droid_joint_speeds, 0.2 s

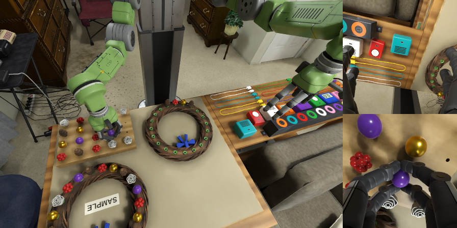R joints 23 -3 42 61 137 124 -1, 480 -368 61, 0 0 -100, -42 91 0, 0, tips 18 -5 147, 18 8 147, -18 7 146, -18 -6 146. L joints 3 32 51 26 126 140 -136, 644 227 257, 0 0 -100, 19 -98 0, 126, tips 18 74 147, 18 -74 147, -18 -74 147, -18 74 147. Torso joints 807. Base. Camera 833 -258 627, -54 22 -81, 30 95 6

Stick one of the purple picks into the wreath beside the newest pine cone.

[0.00, -0.09, 0.28, 0.04, -0.23, 0.37, -0.23, 1.00, 0.000, 0.000, 0.000, 0.000, 0.000, 0.000, 0.000, 0.000, 0.000, 0.000, 0.000, 0.000, 0.00, 0.00, 0.00, 0.00, 0.00, 0.00, 0.00, 0.00, 0.000, 0.000, 0.000, 0.000, 0.000, 0.000, 0.000, 0.000, 0.000, 0.000, 0.000, 0.000, 0.000, 0.000, 0.000, 0.00]
